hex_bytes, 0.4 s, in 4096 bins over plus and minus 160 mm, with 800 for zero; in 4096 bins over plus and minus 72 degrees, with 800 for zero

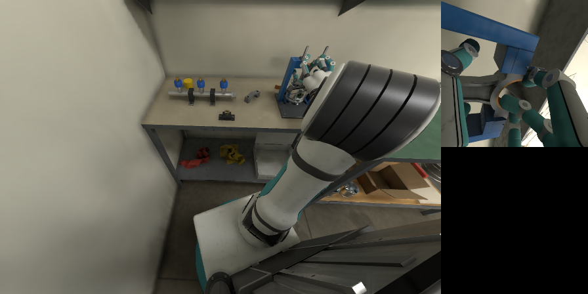R 380 262 646, 4 -38 93, 57 -75 -33, 65, tips 0 -81 147, 27 -8 147, -6 -9 128, -17 24 147, -75 -24 147. Base. Camera 472, 0 80 61, 100 0 0

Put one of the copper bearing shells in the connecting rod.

86F88E6E57FD7FB80D7028009118038E37BE8029C1A638F67798C180287D82A801800800800
